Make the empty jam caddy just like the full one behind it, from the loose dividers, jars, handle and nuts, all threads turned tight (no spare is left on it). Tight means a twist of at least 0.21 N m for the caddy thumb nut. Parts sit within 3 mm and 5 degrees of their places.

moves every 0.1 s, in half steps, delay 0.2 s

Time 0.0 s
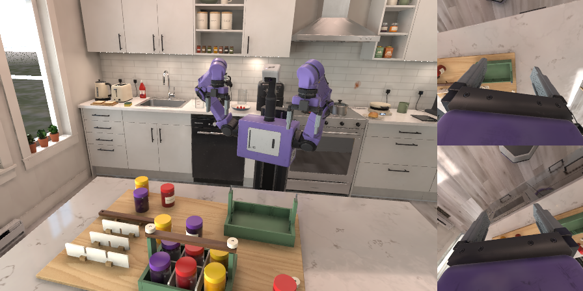C521 R499579575500600500588500453094e478562647 L581575493500600500588500453094e620562554

hold
R500496500 L500496500
R500486500e500486500 L500486500e500486500
R500472500e500472500 L500472500e502472499
R500458500e500458500 L500456500e500456500
R501446502e504448500 L501444502e491452501
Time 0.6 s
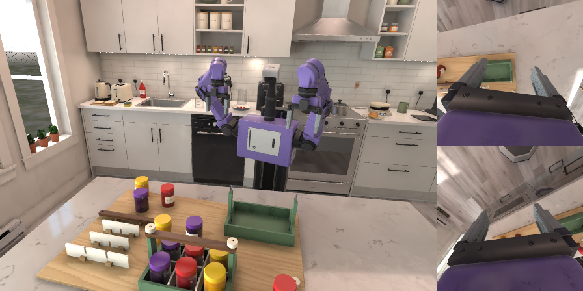C521 R498577574500600500588500453094e479560647 L581572492500600500588500453094e620560554

R501440502e507444500 L500438500e484452500
R500440500e507444500 L500440500e486452499
R500444500e504448500 L500446500e493452500
R500450500e500452500 L500452500e500450500
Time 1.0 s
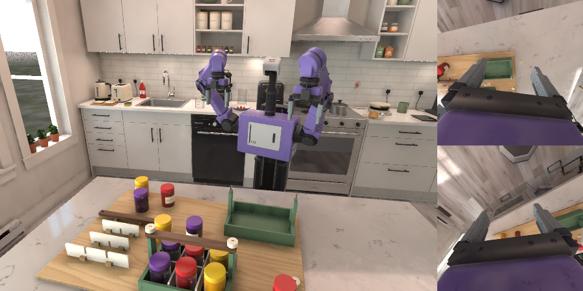C521 R499567575500600500588500453094e480550647 L581562493500600500588500453094e618551554

R500452500e498452501 L500452500e503450501
R500452500e497452499 L500450500e502450499
R500448500e500450500 L500448500e497450499
R500450500e500450500 L500450500e500450500
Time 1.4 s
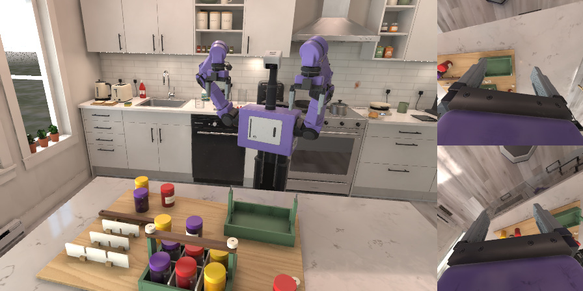C521 R499558575500600500588500453094e480541647 L581553493500600500588500453094e618542554

R500450500e500450500 L500450500e500450500
R501452502e498450501 L500450500e502450499
R501450502e498450501 L500450500e503450501
R500454500e496452500 L500454500e507448500
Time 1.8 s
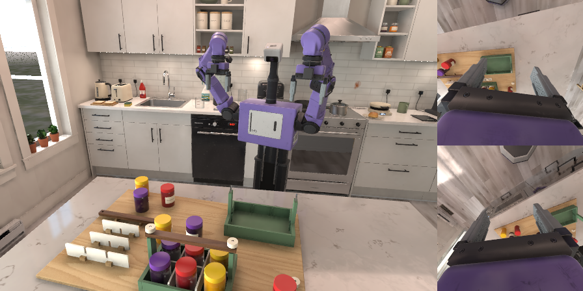C521 R498549575500600500588500453094e480532647 L581544493500600500588500453094e618534554

R500464500e491458501 L500464500e519448501
R500478500e491472501 L500478500e516464500
hold
hold
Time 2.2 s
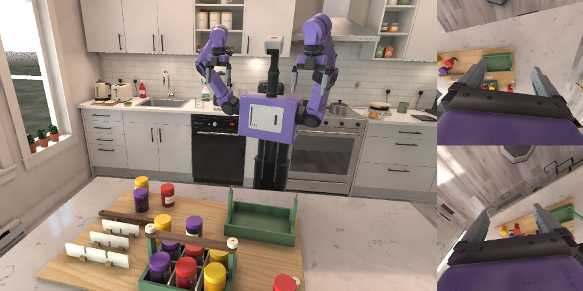C521 R499542575500600500588500453094e478525647 L581537493500600500588500453094e620525554

hold
hold
B501500495
B502500487
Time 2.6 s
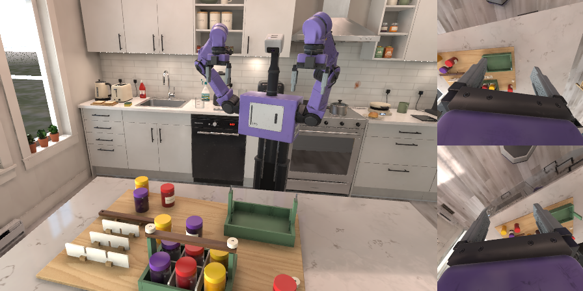C521 R498542575500600500588500453094e478525647 L581537492500600500588500453094e620524554

B503500477
B503500469
B504500460
R497500502 L497498502 B506500453
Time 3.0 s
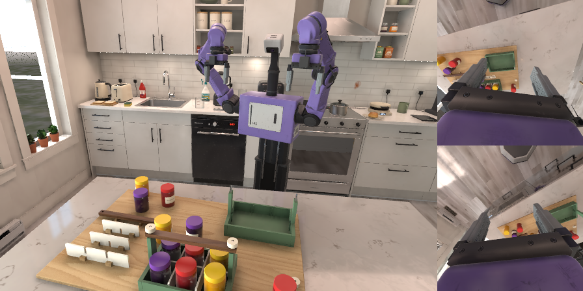C521 R495542579500600500585500448094e478525652 L572537492500600500585500448094e615524551

R498500504 L497498502 B507500445
B507500439
B508499433
B509499428
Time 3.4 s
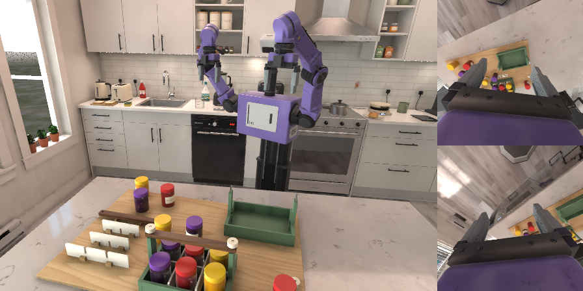C521 R485542591500600500576500435094e480525666 L548537493500600500576500435094e599525544

B510499423
L499500503 B510499420
B510499417
B510499416
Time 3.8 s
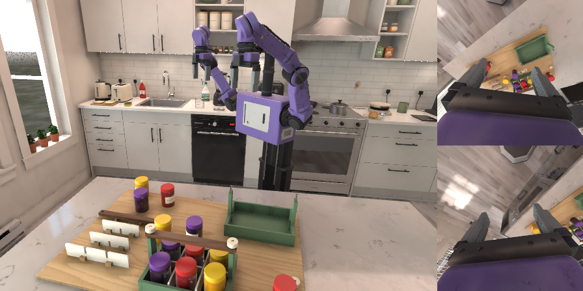C521 R474542611500600500560500420094e486525685 L514537501500600500560500420094e575525540

B510499415
B510499416
B510499417
B510499419
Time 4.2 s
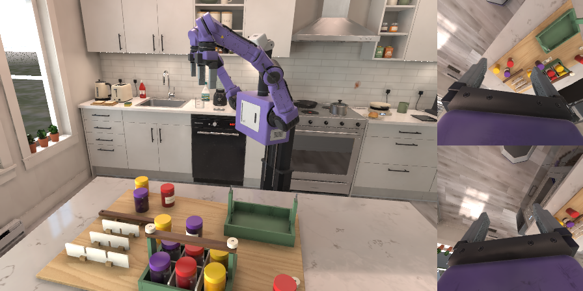C521 R468542635500600500538500408094e498525704 L479537519500600500538500408094e549524541

L500498500 B510499422
B509499426
B508499431
B508499437
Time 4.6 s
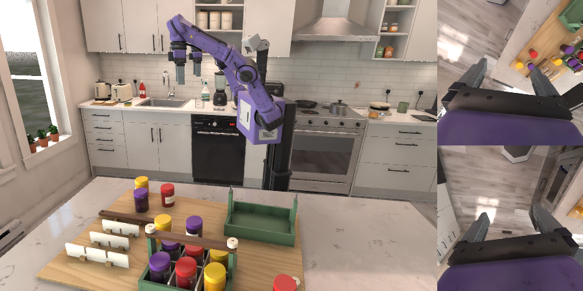C521 R467542658500600500516500401094e513525718 L452537543500600500516500401094e524525548

B507499444
B506499451
L502500496 B505500458
L502500496 B504500466
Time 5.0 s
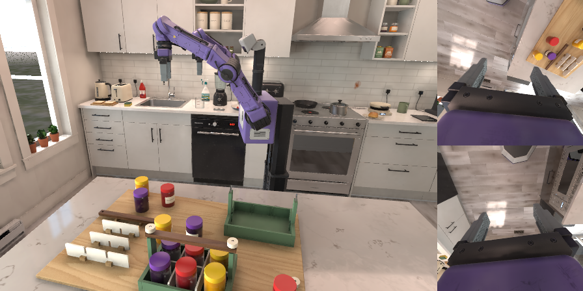C521 R471542675500600500499500400094e525525726 L436537564500600500499500400094e508525557

R501500497 B503500474
B502500483
R500500496 L502500496 B501500492
B503500501
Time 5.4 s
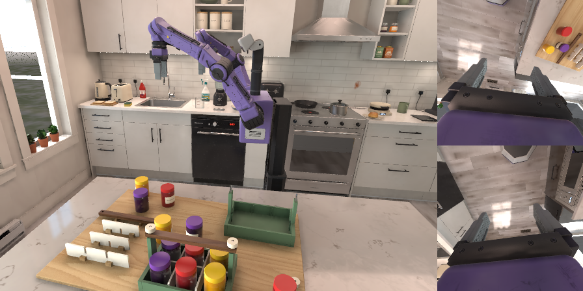C521 R473542682500600500491500400094e532525729 L430537575500600500491500400094e501524562

B510500510
B520500521
L492504498 B530501531
B538501540
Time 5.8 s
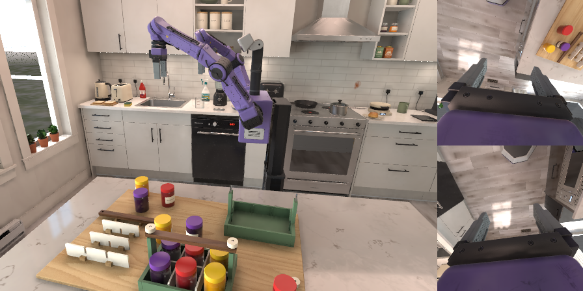C521 R470541680499600500493500400094e526525729 L429536572499600500493500400094e499524561

L488506495 B546502546
R494500494 B553502553
L500500496 B559503559
B563504563
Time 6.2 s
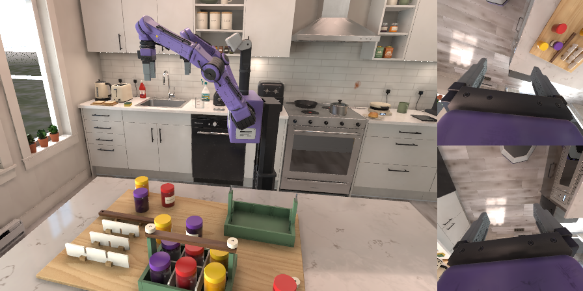C521 R444542668500600500506500400094e494525723 L417537555500600500506500400094e490524553

B567504567
B570505568
L500502496 B572505570
B572505570
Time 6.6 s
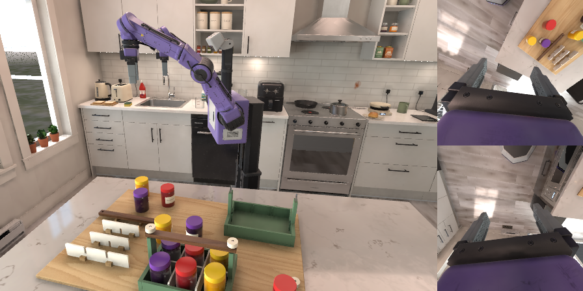C521 R411542644500600500525500403094e450524708 L407537528500600500525500403094e478524540

B571505568
B568505566
B565504562
L503498501 B560504556
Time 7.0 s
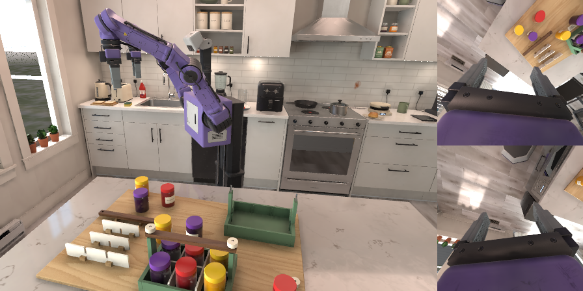C521 R381542612500600500545500410094e407524682 L401537497500600500544500410094e469524524

B554503551
B547503544
R505498504 B539502537
B531502529
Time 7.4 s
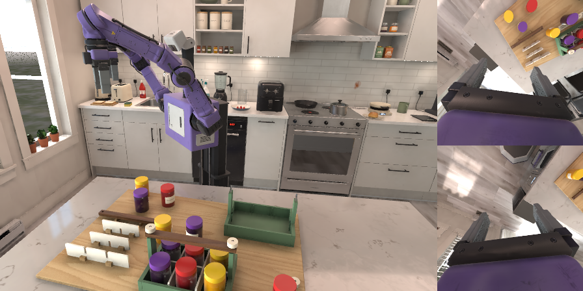C521 R362542583500600500558500419094e377524657 L400537473500600500558500418094e463524510

L506496506 B522501520
L504496507 B513501511
R503498510 L501496509
R503498510
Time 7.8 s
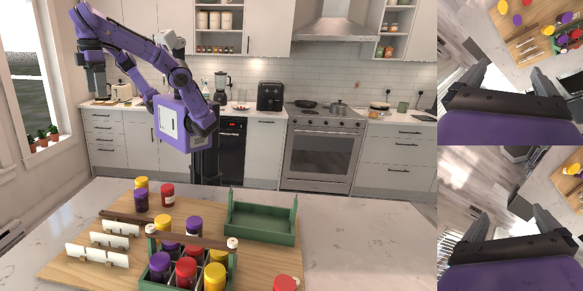C521 R356542570500600500563500422094e366524645 L401538462500600500563500422094e461524504

hold
hold
hold
hold
